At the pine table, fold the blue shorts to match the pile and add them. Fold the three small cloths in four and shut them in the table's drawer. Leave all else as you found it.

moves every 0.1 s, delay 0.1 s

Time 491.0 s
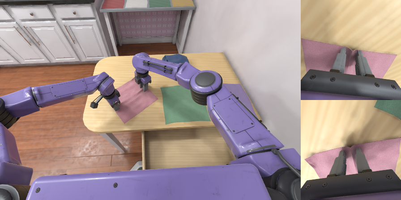C558 R490660370500600500565500424028e546583312 L451660336500600500435500576027e389581285 E497558

R500502500500500500492 L500501500500500500493
hold
hold
hold
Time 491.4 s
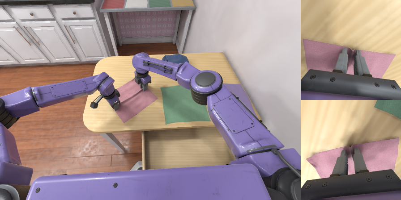C558 R490660370500600500565500424020e546582312 L451660336500600500435500576020e389581285 E497558

R501502500500500500494 L500502500500500500493
hold
R501502500500500500494 L500502500500500500495
hold
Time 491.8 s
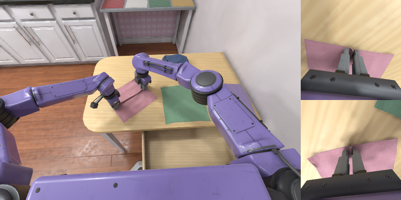C558 R490660370500600501565500424006e546582312 L451660336500600500435500576007e389581285 E497558

hold
R500502501499500500495 L499501500499500500495
hold
hold
